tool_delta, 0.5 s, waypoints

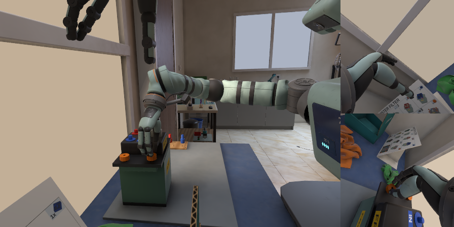R -58 214 518, 1 100 1, -46 1 -89, 14, tips 13 26 105, 20 53 105, 6 52 105. L -71 -32 275, -34 94 5, 93 34 -14, 81, tips 13 10 103, 18 -89 104, 3 -90 105. Base. Camera 413, -1 22 98, 100 4 0

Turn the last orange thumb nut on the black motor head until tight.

R500501503498499479500t499500500i500500500m500500500 L499500501500500500500 B500500500
